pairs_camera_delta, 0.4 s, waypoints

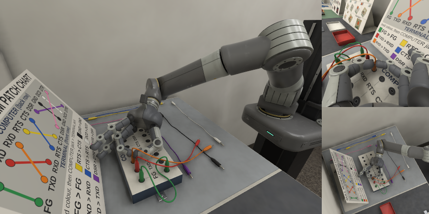R -81 136 445, -23 73 -64, -97 -15 19, 1, tips 0 -15 156, 30 97 175, 0 10 159, -30 101 174. Base. Camera 1213, 1 -89 -46

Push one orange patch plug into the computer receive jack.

position x=-1 y=+13 z=+6 rotation rx=+0.5 ry=+0.0 rz=-0.5 grip=-1 thumb thumb_x=+0 thumb_y=+17 thumb_z=-10 index index_x=+0 index_y=+2 index_z=-1 middle middle_x=+0 middle_y=-28 middle_z=-20 ring ring_x=+0 ring_y=-3 ring_z=+1 | base forward=+0 left=+0 turn_left=+0.0
